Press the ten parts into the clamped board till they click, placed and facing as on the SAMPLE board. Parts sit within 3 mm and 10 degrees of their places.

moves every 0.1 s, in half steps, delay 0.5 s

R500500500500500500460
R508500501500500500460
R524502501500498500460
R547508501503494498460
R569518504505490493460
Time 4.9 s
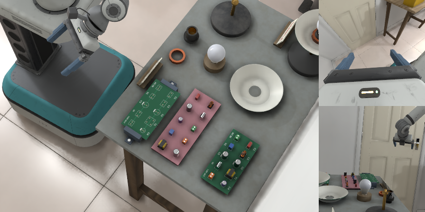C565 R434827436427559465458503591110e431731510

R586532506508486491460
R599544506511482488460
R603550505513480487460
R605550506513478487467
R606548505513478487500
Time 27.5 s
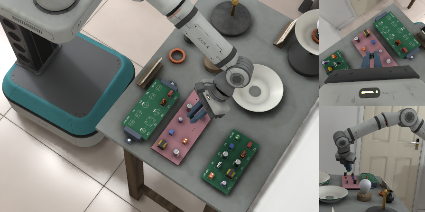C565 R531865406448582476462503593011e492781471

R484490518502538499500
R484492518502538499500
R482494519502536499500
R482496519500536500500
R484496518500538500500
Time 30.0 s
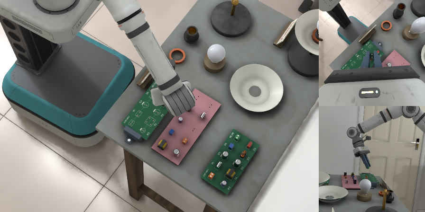C565 R511859429490583555598499521011e468766462

R489510512500538500500
R490512510501538502500
R492516509501536502500
R492520506501534502500
R494526505501528502500
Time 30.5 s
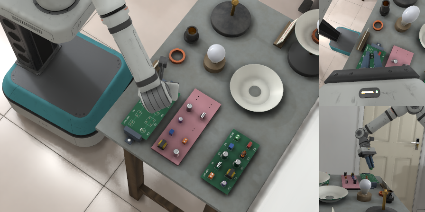C565 R508860432509582556599498486011e460759463

R497530502501522502500
R500530500500514500500
R500526500500506500500
R500514500
hold
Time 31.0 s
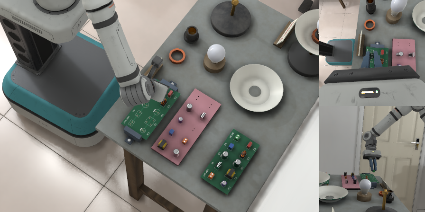C565 R505864435527582551588499453011e454754466

hold
hold
hold
hold
hold
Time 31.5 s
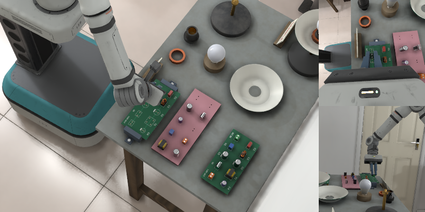C565 R505871435533581548582500443011e454756464

R507504512
R513510523
R514510524
R511508520
R506506511
R502508503
R500508500
R500510500
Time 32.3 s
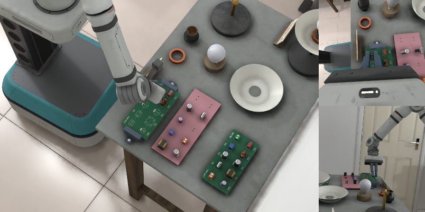C565 R507872438532582548583500444011e455756464

R500512500
R500514500
hold
hold
hold
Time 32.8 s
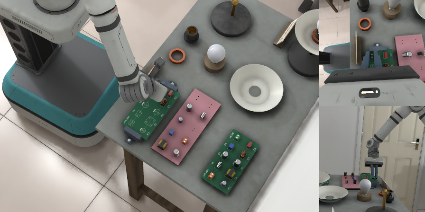C565 R508874440533581548583500444011e457756465

R501510502
R500516503
R501518502
hold
R501508502
R500498500
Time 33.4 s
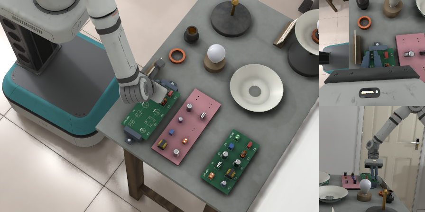C565 R508876440533581548583500444011e457758464

R500496500
hold
hold
R500496500500502500510
R500496500500502500507
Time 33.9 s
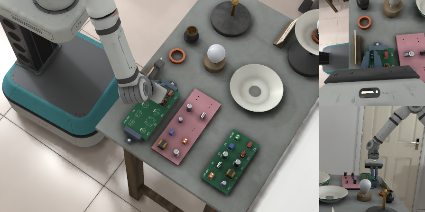C565 R508876440533581548583500444011e458758463

hold
hold
R500492500
R500480500
R502460493
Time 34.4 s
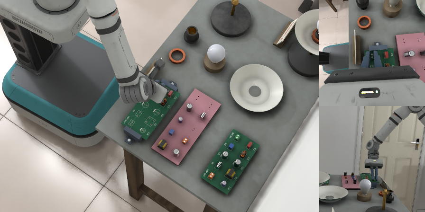C565 R508876440533582547582500443015e457758464

R506440482
R516438462502498499507
R530450435
R541472414500500500500
R545486405
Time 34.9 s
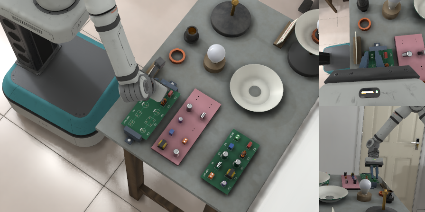C565 R508873440533582548582500443018e457756465

R544496404
R544502401
R544512404
R540522412
R532536431
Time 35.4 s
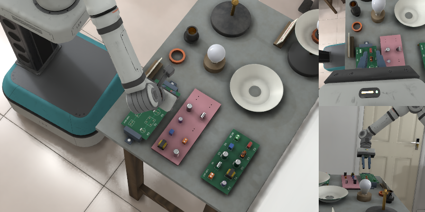C565 R515861424533581548582500443025e457758463

R520548458
R509548480
R502534493
R500520500
R500508500
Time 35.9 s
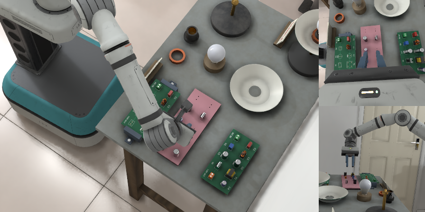C565 R526863399533581548582500443025e464779448

hold
hold
hold
hold
R500516500
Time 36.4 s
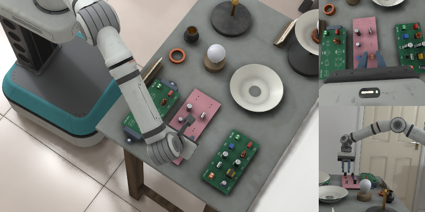C565 R528873395533581548582500443025e466791443

R497534500
R497538500
R499530498
R500516500
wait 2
R500498500500500500475
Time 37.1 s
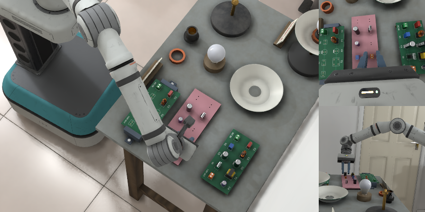C565 R528876395533581548582500443025e467793442

hold
hold
hold
hold
hold
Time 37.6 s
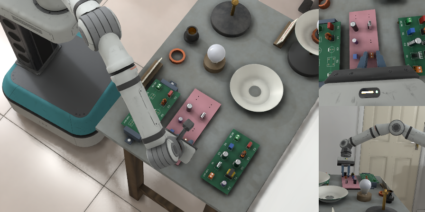C565 R528881395533581548582500443025e467795441

hold
hold
hold
hold
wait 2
R498486501
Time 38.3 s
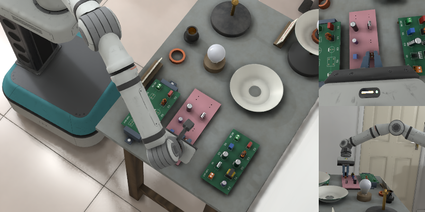C565 R528881395533581548582500443011e467795441

R498472501500496500500
R497464502499486498500
R495466504499476498500
R494470502499468498500
R492474503497464500500
R491478505497464500500
R491478505497464500500
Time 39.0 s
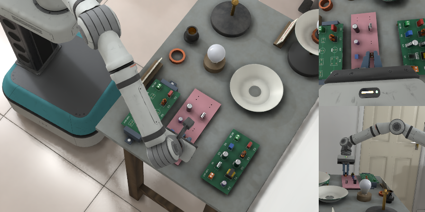C565 R528877395532581548584500445011e467794441

R490478503497462500500
R488480504497462500500
R487480506497462500500
R484480505497464500500
R482480507497464502500
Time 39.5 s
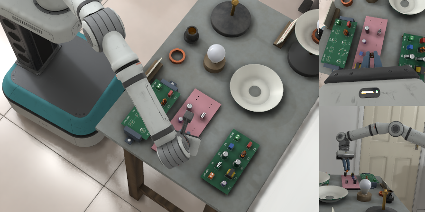C565 R526869396517582554596498473011e469797442

R481482508497462502500
R481484508498462501500
R479488509498464501500
R477490510500464503500
R476492511500462503500
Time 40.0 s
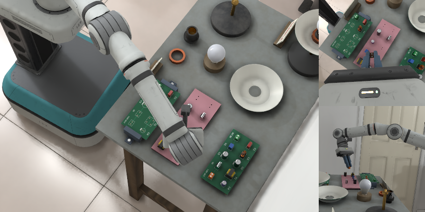C565 R522864397498584554600497507011e473801442

R476494509500462503500
R476494509500462503500
R476494509498464501500
R476496509498464501500
R475496507500462503500
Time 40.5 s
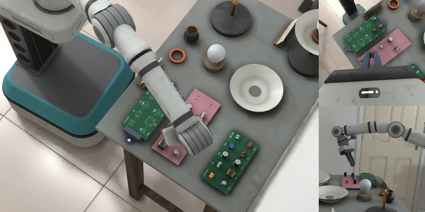C565 R517860399478585549591500541011e476798445

R478498507500462503500
R479498506498464501500
R478496507498464501500
R478498507500462503500
R479498506500462503500
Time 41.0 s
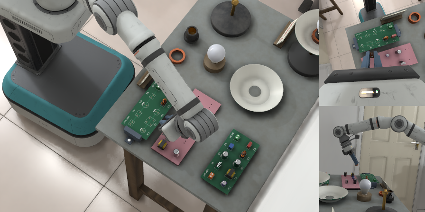C565 R510859401461584537571501570011e477789450

R479498506501464502500
R478498507501464502500
R479500506498462501500
R479500506498462501500
R479500506500464503500
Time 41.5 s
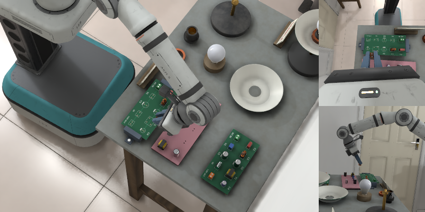C565 R505859403449583521542503591011e477780457

R479500506500464503500
R482500507498462501500
R482500507498462501500
R481500505500464503500
R481502505501464502500
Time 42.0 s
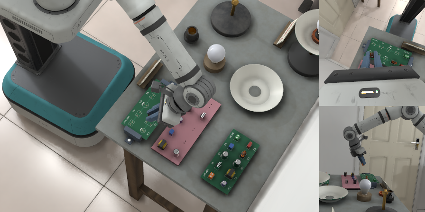C565 R499859405444583502508504600011e476770464

R482502507500464500500
R483504508498462501500
R485506507500462503500
R487508506501464502500
R487510506501464502500
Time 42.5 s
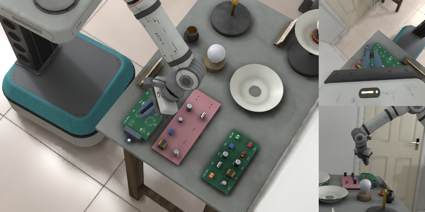C565 R494859406445581482474504596011e472761471

R487512506501464502500
R488516504503464500500
R490522503504466502500
R492526503504472502500
R497530502503478500500
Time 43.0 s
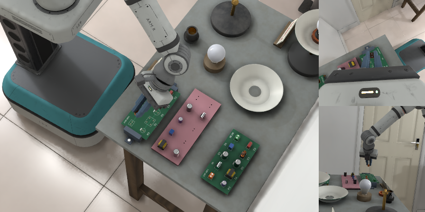C565 R490861408453581464442503582011e467753478

R498530501500486500500
R500526500500494500500
R501514502500498500500
R500504500
hold
